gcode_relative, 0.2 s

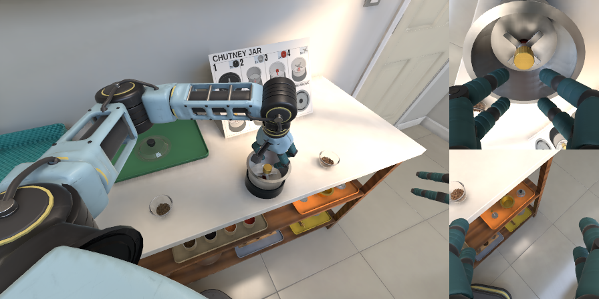R 538 -251 191, 63 11 -77, 17 -99 0, 112, tips 19 -66 131, 19 66 131, -19 66 131, -19 -66 131. L 499 121 115, 26 -3 -97, 12 99 1, 30, tips 19 23 131, 19 -23 131, -19 -24 131, -19 24 131. Base. Head 32 48. Camera 120 42 546, 56 36 -74, 54 -84 0

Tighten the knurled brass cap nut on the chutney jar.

T2 G91 G1 X-0.7 Y0.6 Z-0.8 A0.2 B-1.4 C4.4 S30.3
